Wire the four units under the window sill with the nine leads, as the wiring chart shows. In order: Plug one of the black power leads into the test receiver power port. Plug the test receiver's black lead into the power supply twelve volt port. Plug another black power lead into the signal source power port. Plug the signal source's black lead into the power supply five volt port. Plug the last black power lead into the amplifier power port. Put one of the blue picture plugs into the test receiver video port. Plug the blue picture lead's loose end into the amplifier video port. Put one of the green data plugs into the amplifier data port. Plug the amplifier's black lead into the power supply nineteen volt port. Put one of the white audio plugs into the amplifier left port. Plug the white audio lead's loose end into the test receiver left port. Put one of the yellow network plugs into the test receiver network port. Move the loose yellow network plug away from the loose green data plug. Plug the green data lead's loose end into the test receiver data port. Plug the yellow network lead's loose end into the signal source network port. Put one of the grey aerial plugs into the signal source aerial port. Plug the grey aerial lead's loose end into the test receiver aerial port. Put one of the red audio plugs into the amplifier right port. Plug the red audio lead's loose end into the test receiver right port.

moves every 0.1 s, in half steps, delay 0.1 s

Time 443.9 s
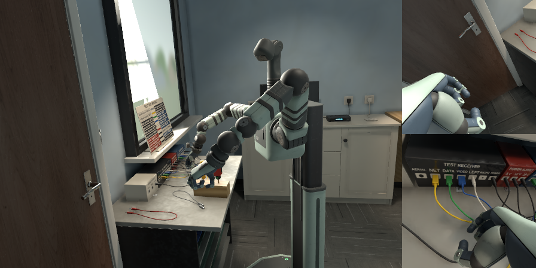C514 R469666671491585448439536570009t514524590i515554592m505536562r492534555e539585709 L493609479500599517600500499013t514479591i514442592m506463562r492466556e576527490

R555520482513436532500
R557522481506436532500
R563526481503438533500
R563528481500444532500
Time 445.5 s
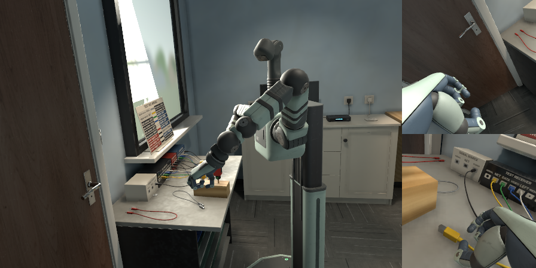C514 R492682659494586450401500512009t514524590i515555592m505536562r492534555e554590714 L493609479500599517600500499013t514479591i514442592m506463562r492466556e576527490

R502516495
R502516495
R501510497
hold
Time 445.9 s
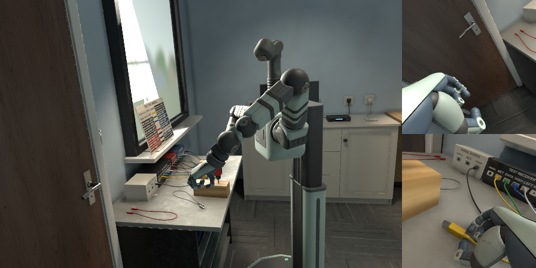C514 R492685658494586450401500512009t514524590i515555592m505536562r492534555e550591713 L493609479500599517600500499013t514479591i514442592m506463562r492466556e576527490

hold
Rt500502500i500498500
Rt500505500i500495500
hold
Ri501495500
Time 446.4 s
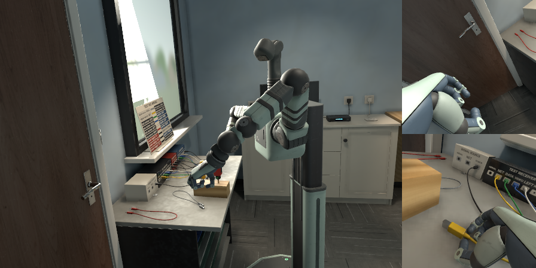C514 R492686658494586450401500512005t514527590i515552592m505536562r492534555e550591713 L493609479500599517600500499013t514479591i514442592m506463562r492466556e576527490

Ri501495500
Rt500501500i501495500
Rt500502500i500495500
Rt500500499i500498499
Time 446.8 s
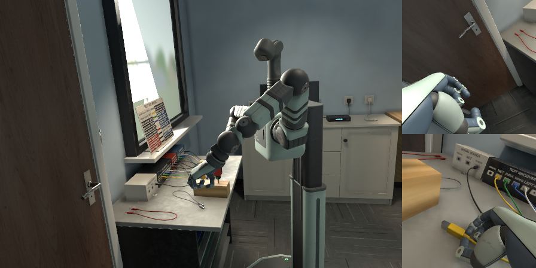C514 R492685658494586450401500512001t514528591i516547593m505536562r492534555e550591713 L493609479500599517600500499013t514479591i514442592m506463562r492466556e576527490

Rt501503498i501497497m500500498r500500498
Rt501505497i501495496m500500497
Ri501496497r500500498
Rt501507497i501494497m500500497r500500498
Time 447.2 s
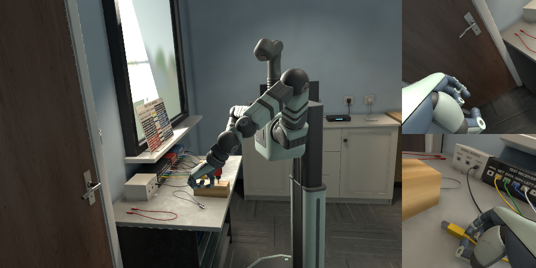C514 R492686658494586450401500512001t515528590i516547592m505537560r492534554e550591713 L493609479500599517600500499013t514479591i514442592m506463562r492466556e576527490

Rm500500497r500500498
Rr500500498
Rm500500497r500500498
hold
Rt500506497m500500498r500500498
Rm500500498r500500498
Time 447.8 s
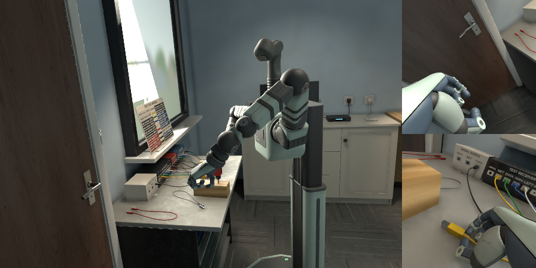C514 R492686658494586450401500512001t515529590i516547592m505537556r492534550e550591713 L493609479500599517600500499013t514479591i514442592m506463562r492466556e576527490

hold
hold
Ri501493496m500501499r500501499
hold
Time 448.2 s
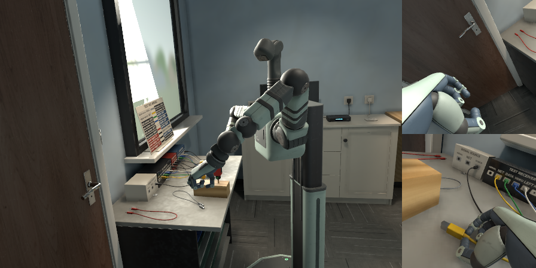C514 R492686658494586450401500512001t514529590i516547592m505537554r492534548e550591713 L493609479500599517600500499013t514479591i514442592m506463562r492466556e576527490

hold
Rt501503499i501497498
Rt501500500i501500500m500499500r500499500
Rt500499500i500501500
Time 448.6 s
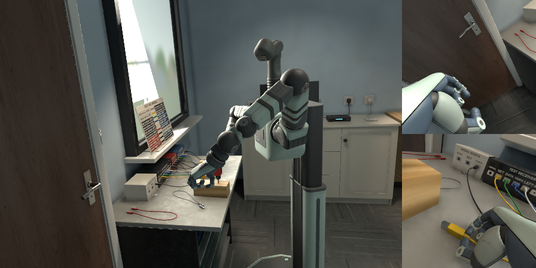C514 R492685658494586450401500512001t514529590i515547592m505538553r492535548e550591713 L493609479500599517600500499013t514479591i514442592m506463562r492466556e576527490

hold
Rt499498500i499502500
Rt500497500i499505500m500500504r500500504
Rt500498500m500500505r500499505
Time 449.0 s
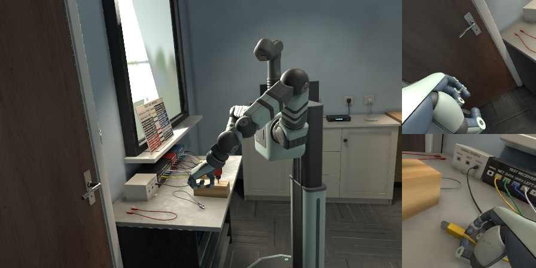C514 R492686658494586450401500512002t514528590i515548592m505537553r492534548e550591713 L493609479500599517600500499013t514479591i514442592m506463562r492466556e576527490

Rt500499500m500500505r500499505
Rm500500505r500500504
Ri500500499m500500504
Rm500500503
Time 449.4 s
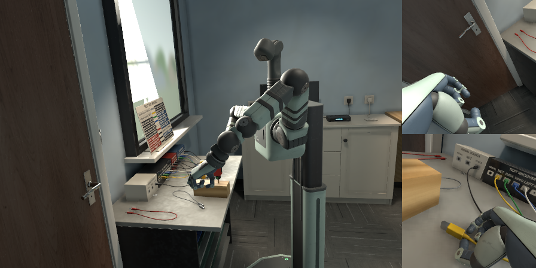C514 R492686658494586450401500512006t514526590i515553592m505536559r492533553e550591713 L493609479500599517600500499013t514479591i514442592m506463562r492466556e576527490

R501498502m500500502r500500501
R501498504
hold
hold
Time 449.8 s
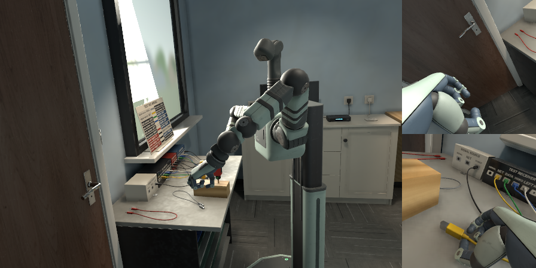C514 R492685658494586450401500512006t514526590i515553591m505536562r492534555e550591713 L493609479500599517600500499013t514479591i514442592m506463562r492466556e576527490

Rt500501500i500499500
Rt500505500i500495500
hold
Ri500495500
Rt500502500i500495500
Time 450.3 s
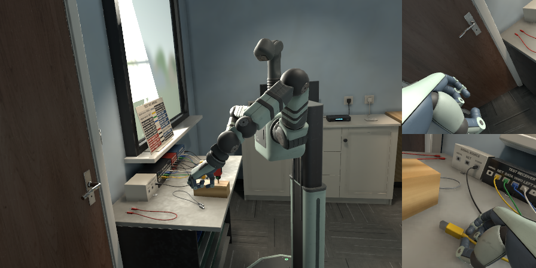C514 R492685658494586450401500512000t514530590i515549592m506536562r492534555e550591713 L493609479500599517600500499013t514479591i514442592m506463562r492466556e576527490

Rt500502500i500495500
Rt500501500i500499500
Rt501502499i501497499
Rt501505497i501494497m500500498r500500498
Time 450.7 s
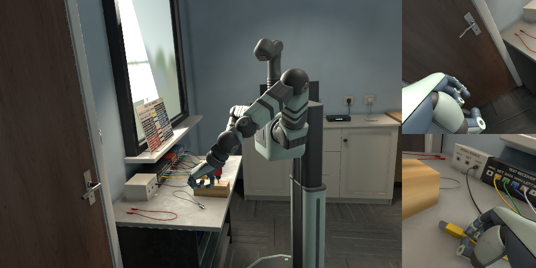C514 R492685658494586450401500512000t514531591i516546592m506536562r492534555e550591713 L493609479500599517600500499013t514479591i514442592m506463562r492466556e576527490

Rt501506497i501493496m500500497
Rr500500497
Rm500500497
Rm500500497r500500498
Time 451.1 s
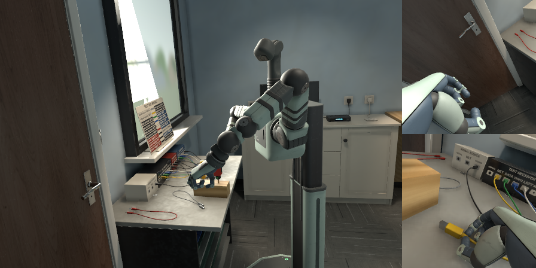C514 R492685658494586450401500512000t515531590i516545592m506536558r492534552e550591713 L493609479500599517600500499013t514479591i514442592m506463562r492466556e576527490

Rr500500498
Rm500500497r500500498
hold
Rm500500497r500500498
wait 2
Rm500501499r500501498
hold
